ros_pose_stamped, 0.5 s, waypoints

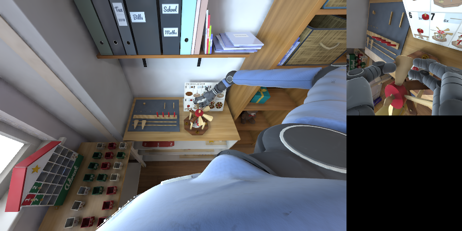R 682 -513 201, 23 54 -81, -9 -81 -57, 32, tips 0 -30 158, 15 29 160, -15 21 161. Base. Head -23 53. Camera 124 -40 979, 55 -23 -80, -39 -92 0
pose: {position: {x: 0.6822, y: -0.5128, z: 0.2007}, orientation: {x: -0.948, y: 0.076, z: -0.098, w: 0.295}}
gripper: {position: 0.0320}
thumb: {thumb_x: 0.0000, thumb_y: -0.0298, thumb_z: 0.1585}
index: {index_x: 0.0152, index_y: 0.0288, index_z: 0.1605}
middle: {middle_x: -0.0152, middle_y: 0.0207, middle_z: 0.1607}
base: {forward: 0.0000, left: 0.0000, turn_left: 0.000}
head: {pan: -0.403, tilt: 0.926}

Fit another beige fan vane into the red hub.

pose: {position: {x: 0.6810, y: -0.5226, z: 0.2001}, orientation: {x: -0.944, y: 0.125, z: -0.110, w: 0.285}}
gripper: {position: 0.0175}
thumb: {thumb_x: 0.0000, thumb_y: -0.0235, thumb_z: 0.1553}
index: {index_x: 0.0152, index_y: 0.0240, index_z: 0.1591}
middle: {middle_x: -0.0152, middle_y: 0.0158, middle_z: 0.1580}
base: {forward: 0.0000, left: -0.0001, turn_left: 0.000}
head: {pan: -0.401, tilt: 0.925}
